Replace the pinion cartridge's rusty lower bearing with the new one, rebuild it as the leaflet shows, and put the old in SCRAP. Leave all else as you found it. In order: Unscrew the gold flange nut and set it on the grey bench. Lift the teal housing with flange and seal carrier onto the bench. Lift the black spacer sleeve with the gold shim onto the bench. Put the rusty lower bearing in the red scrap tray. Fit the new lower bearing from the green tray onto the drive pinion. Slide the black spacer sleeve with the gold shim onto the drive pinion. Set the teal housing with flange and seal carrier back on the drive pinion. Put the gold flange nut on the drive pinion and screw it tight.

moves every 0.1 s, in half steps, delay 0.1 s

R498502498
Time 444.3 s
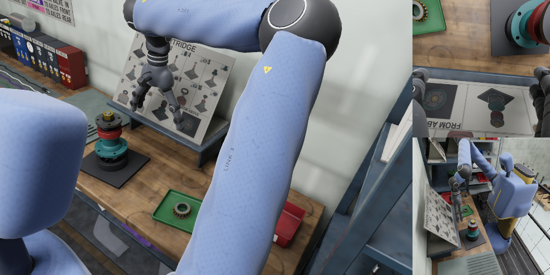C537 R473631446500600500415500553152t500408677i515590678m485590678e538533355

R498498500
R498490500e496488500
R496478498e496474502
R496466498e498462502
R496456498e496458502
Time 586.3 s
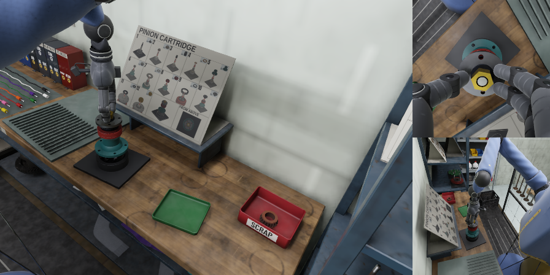C537 R433631443500600500470500596037t500470676i515528677m485530678e467512345

R498500502500406500500e486476495
R498500502500406500500
R498500502500406500500t500500501e484476497
R498502502502406500500
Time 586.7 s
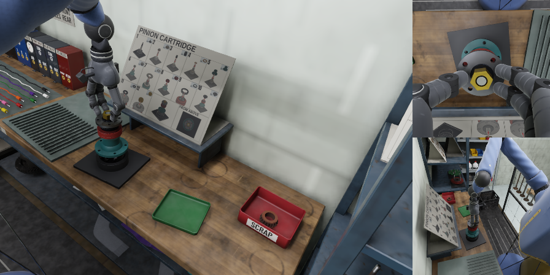C537 R434631443500600500417500555039t500469676i515530678m485530678e464507346

R498500504502406500500e482474497
R498500504500406500500
R498500502500408500500e478474503
R496502502500406500500
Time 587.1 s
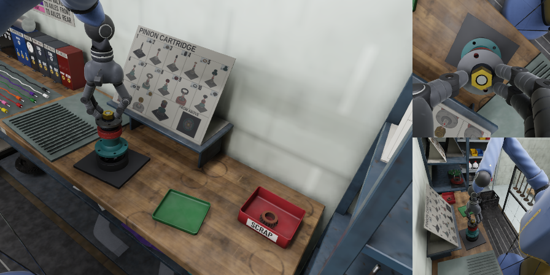C537 R434631444500600500401500490039t500469677i515530678m485530678e460502346

R496500502500406500500e478476501
R496500504500406500500
R496500504500406500500e478476501
R496502502502406500500
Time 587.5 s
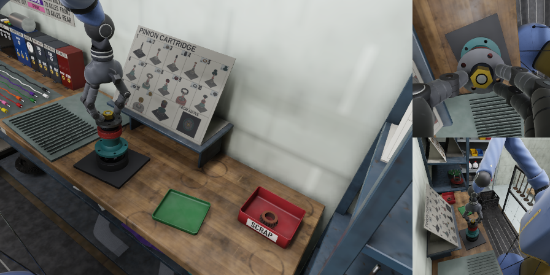C537 R434631444500600500430500429039t500469677i515530678m485530678e456498347

R496500502502406500500e476474499
R498502500500408500500
R496500502500406500500e474474505
R494502502500406500500
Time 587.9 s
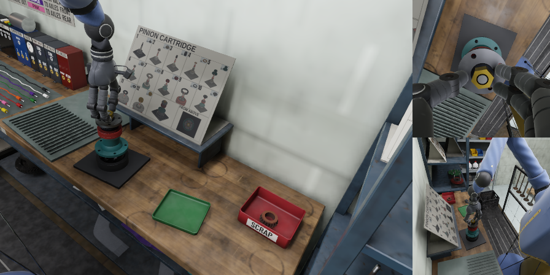C537 R434631444500600500499500400039t500469677i515530678m485530678e449491349

R496502500500406500500e474476503
R496500500500406500500
R496500500500406500500e472476501
R496500500500406500500
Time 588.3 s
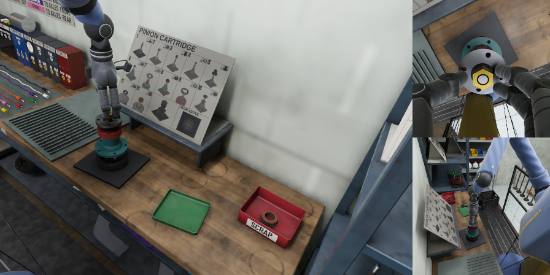C537 R433631444500600500556500417039t500469677i515530678m485530678e445488350

R496502500500406500500e472476503
R496500500500408502500
R496500498500412500500e472478503
R496502500502424500500
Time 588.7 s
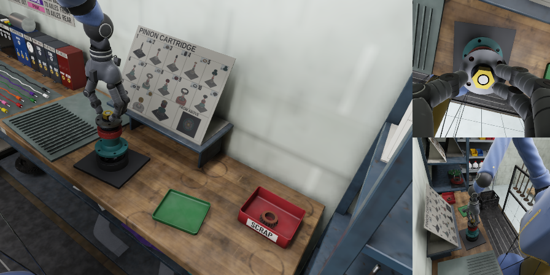C537 R433631444500600500598500478039t500469677i515530678m485530678e437482352

R498502500500444500500t500507500i500493500m500494500
R498502500500470500500t500512500i500488500m500488500
R498500502500488500500t500505499i500496499m500496500
Rt500507497i500494498m500495498
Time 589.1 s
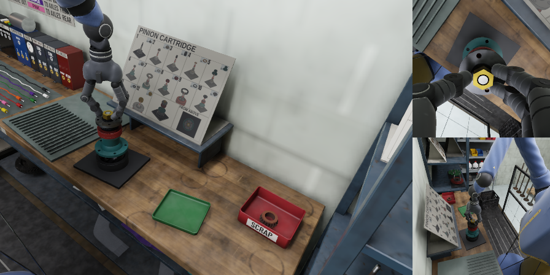C537 R433631444500600500600500506025t500476677i515524679m485524679e435481352

Rt500515493i500488495m500489495
Rt500524489i500481493m500482493
hold
R496500502t500524490i500481493m500481494
hold
Rt500523490
R496500502i500481493m500481493
hold
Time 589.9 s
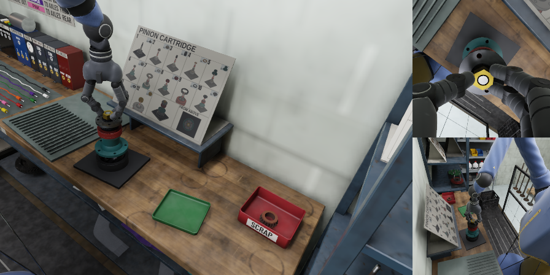C537 R433632444500600500600500505020t500479675i515522677m485522677e435481352

hold
R496500502500522500500t500527487i500478491m500478491e504500496
R496500502500548500500t500531484i500474489m500474489
R496500504500572500500
R496500504500586500500t500532484i500472489m500473489e528520489
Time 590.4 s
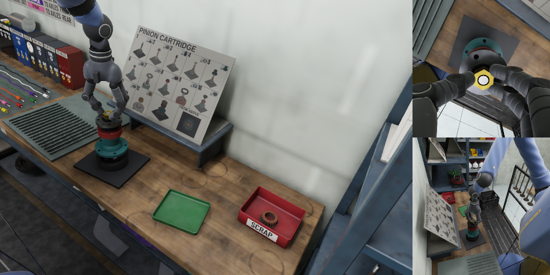C537 R433632444500600500598500483019t500480675i515522677m485522677e436481352

R496500502500594500500t500532483
R496500502500596500500e530520489
R496500502500594500500
R496500502500594500500
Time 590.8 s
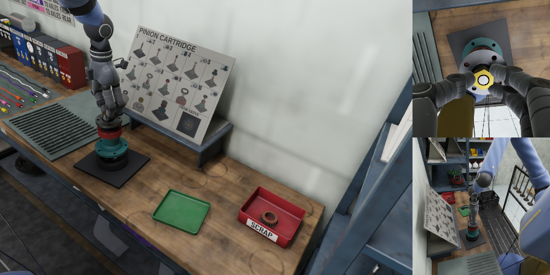C537 R433631444500600500566500425019t500480675i515522678m485522677e442486350

R496500500500596500500e528524489
R496500500500594500500
R496500500500594500500e526522491
R496500500500594502500
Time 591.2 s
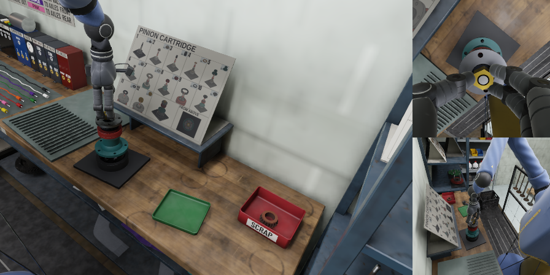C537 R434631445500600500495500400019t500480675i515521678m485521677e449492349

R494500500500596500500e526524491
R494500500500596500500
R494502500500594500500e522522493
R494502500500594500500
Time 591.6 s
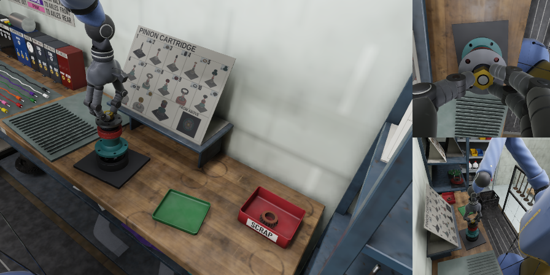C537 R434632444500600500438500421019t500480675i515521678m485521677e454496347

R492500500498594500500
R492502500498594500500e524524493
R492502500500596500500e520522493
R492502500500594500500e520522491
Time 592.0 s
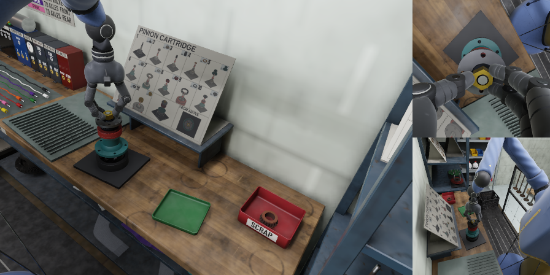C537 R434631444500600500402500478019t500479675i515520677m485520677e458501347

R492502500500594500500e522524493
R492502500500594500500e520524495
R492502500498596500500e520524495
R492502500498594500500e520524495
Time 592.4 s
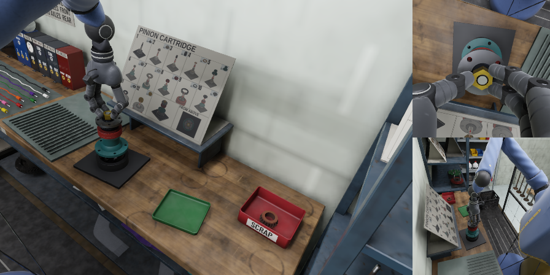C537 R434632444500600500411500545019t500479675i515520677m485520677e462505346

R492502500500594500500e518524495
R492502500500594500500e518524495
R490502500500596500500e518524497
R490502502498596500500e516522499
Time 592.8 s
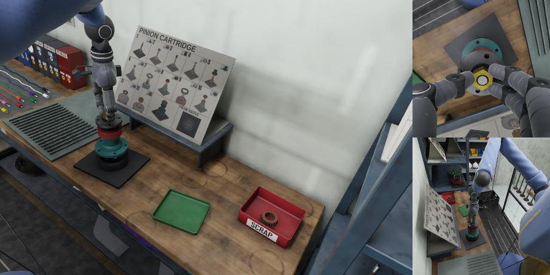C537 R434632443500600500460500592019t500479675i515520677m485520677e466510345

R490502502498594500500e514522499
R490502502500590500500e514522499
R490502502500578500500e512518499
R492502502498562500500t500526488i500480492m500481492e510514500
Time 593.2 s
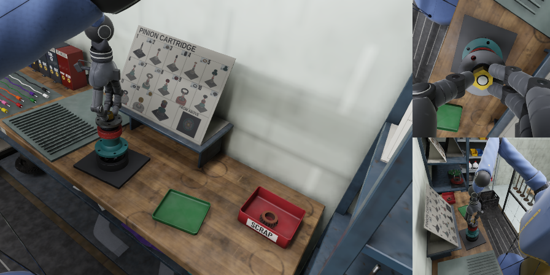C537 R434631443500600501526499597019t500479675i515520677m485520677e469515345

R492502502498534500500t500509497i500493498m500493498
R492502502500506500500t500499500i500501500m500501500
R492502502500476500500t500498500i500502500m500501500
R494502502500452502500t500497500i500502500m500502500
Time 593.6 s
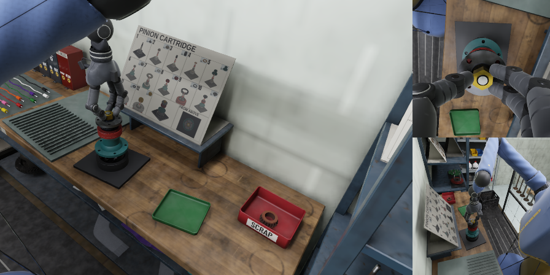C537 R434631443500600501543499590023t500477676i515522678m485523678e470516345

R496502502500428500500t500496500i500503500m500502500e490482496
R498504500500412500500t500493500i500507500m500505500
R498502500500406500500m500506500e486476497
R500502500500406500500m500504500
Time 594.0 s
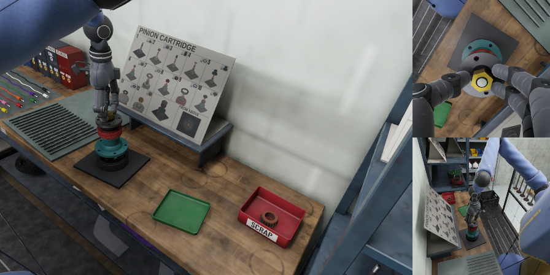C537 R433632444500600500491500600034t500471676i515527678m485527678e468514345

R500500502500408500500t500499501e484476497
R498500502500408500500
R500500502500406500500e482476499
R498500502500406500500
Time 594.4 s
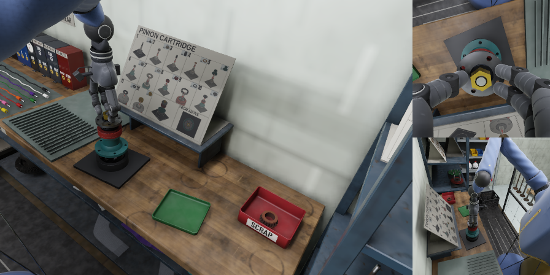C537 R434631444500600500430500572039t500469677i515530678m485530678e465509345

R498500504500406500500e484476499
R498502504502408500500
R498500502502408500500e480474499
R498502502500406500500
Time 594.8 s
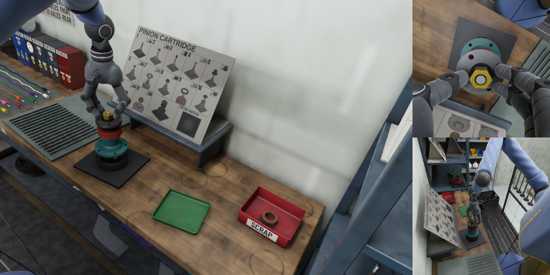C537 R434632444500600500401500511039t500469677i515530678m485530678e462505346

R498500502500406500500
R496502504500406500500e480476501
R496500502500406500500
R496500502500408500500
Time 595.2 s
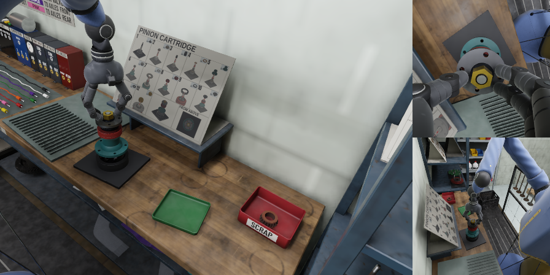C537 R434632444500600500416500446039t500469677i515530678m485530678e457500347

R496500502502408500500e478476501
R498500502502408500500
R496500502502406500500e474474501
R494502502500406500500
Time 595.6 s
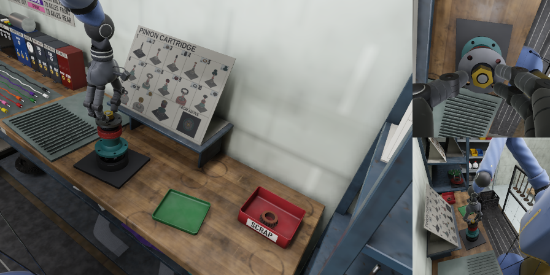C537 R434631444500600500469500405039t500469677i515530678m485530678e453494348

R494500502500406500500
R496500500500410500500e476478503
R498500500500422500500
R496500500500438500500t500505500i500496500m500496500
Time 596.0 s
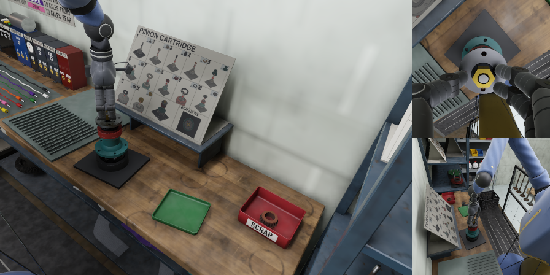C537 R433631444500600500534500406039t500469677i515530678m485530678e447490349

R496502502500464500500t500512500i500488500m500488500
R498502502500486500500
Rt500505498i500497499m500497499
Rt500513493i500490495m500493496
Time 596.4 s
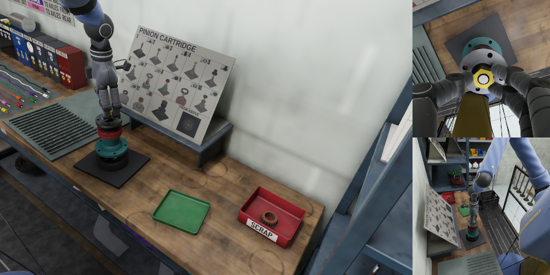C537 R433631444500600500555500416023t500477677i515524679m485522678e445488350

Rt500525487i500480491m500484492
Rt500523490i500482493m500485494
R496498500502504500500t500523490i500480493m500485495
R498498500502522500500t500526488i500477492m500482494e502500492
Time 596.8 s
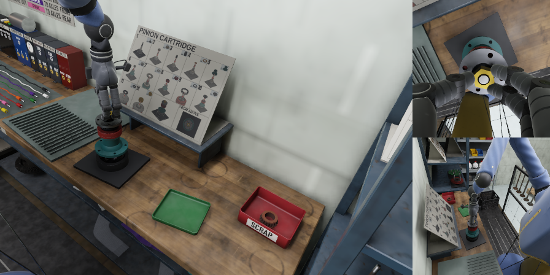C537 R433632444500600500554500416020t500479675i515523677m485520676e445488350

R498498500500546500500t500523490i500480493m500485495
R498498502498570500500m500486495
R498500502500586500500t500526488i500477492m500484494e526522491
R498500500500594500500t500530485i500474489m500481492
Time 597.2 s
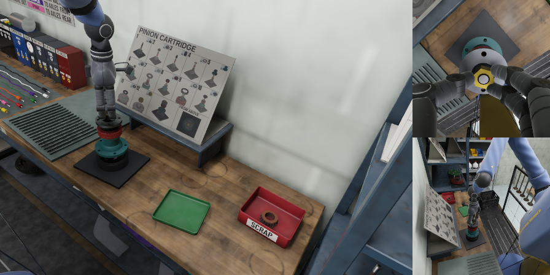C537 R433632445500600500511500401019t500479675i515523677m485519676e449491349

R498500500500596500500t500533483i500472488m500478491e526522491
R498500498498596500500
R496500498498596498500
R496500498500596498500e522522491
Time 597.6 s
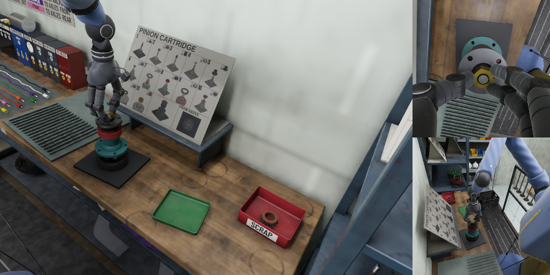C537 R434632445500600500451500413019t500479675i515522677m485518676e453495348

R496500498500594500500
R494500496500594500500e520522493
R494500496498594500500
R492500496498594500500e520522495
